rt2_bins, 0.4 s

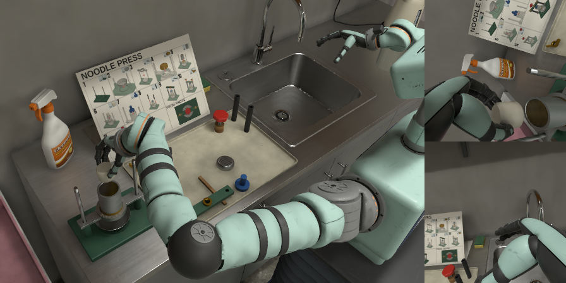R 396 -273 344, 34 73 -60, 92 -40 3, 81, tips 13 -10 103, 18 89 104, 3 90 105. L 507 463 246, 7 43 -90, -99 16 0, 33, tips 12 -16 105, 18 -61 105, 4 -62 105. Base. Camera -88 760 996, 47 -53 -71, -69 -72 8

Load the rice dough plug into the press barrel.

0 128 128 128 128 128 128 0 128 128 128 128 128 128 128 128 128 128 128 104 128 128 128 196 128 130 128 128 126 129 128 128 128 128 128 128
